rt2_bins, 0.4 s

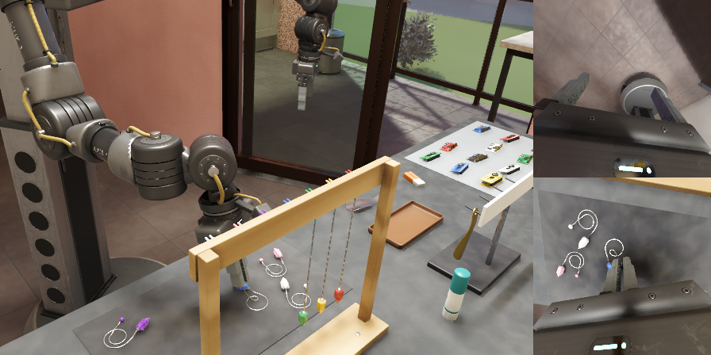R 557 -422 57, 25 -6 -97, -18 -98 2, 6. L 508 377 80, 0 0 -100, 0 -100 0, 110. Base. Camera 746 -1027 609, -21 84 -49, 96 26 4

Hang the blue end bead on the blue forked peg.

0 123 146 199 110 92 114 254 128 128 128 128 128 128 0 128 128 128
